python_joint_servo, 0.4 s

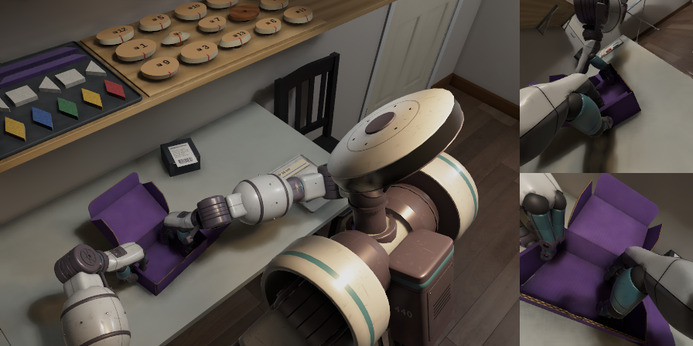R joints 65 26 -71 112 16 -82 73, 625 73 824, 2 10 -99, 100 6 2, 54, tips 21 22 153, 30 96 155, 6 97 154. L joints 40 41 -18 100 87 -80 -63, 614 234 845, 4 -19 -98, -9 98 -19, 0, tips 22 -48 151, 24 -70 154, 9 -55 79. Torso joints 492. Base. Camera -151 662 2087, 45 -56 -69, -74 -67 7
right.servo_j([1.137, 0.459, -1.240, 1.950, 0.279, -1.434, 1.267])
right.gripper.move(0.054)
right.move_thumb(0.021, 0.022, 0.153)
right.move_index(0.030, 0.096, 0.155)
right.move_middle(0.006, 0.097, 0.154)
left.servo_j([0.692, 0.719, -0.307, 1.745, 1.526, -1.400, -1.101])
left.gripper.move(0.000)
left.move_thumb(0.022, -0.048, 0.151)
left.move_index(0.024, -0.070, 0.154)
left.move_middle(0.009, -0.055, 0.079)
torso.move(0.492)
base.move(0.000, 0.000, 0.000)

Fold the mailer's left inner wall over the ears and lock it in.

right.servo_j([1.132, 0.458, -1.239, 1.933, 0.288, -1.418, 1.266])
right.gripper.move(0.060)
right.move_thumb(0.022, 0.018, 0.154)
right.move_middle(0.006, 0.101, 0.157)
left.servo_j([0.694, 0.705, -0.332, 1.715, 1.495, -1.392, -1.119])
left.move_thumb(0.023, -0.062, 0.147)
left.move_index(0.027, -0.054, 0.148)
left.move_middle(0.009, -0.056, 0.079)
torso.move(0.490)
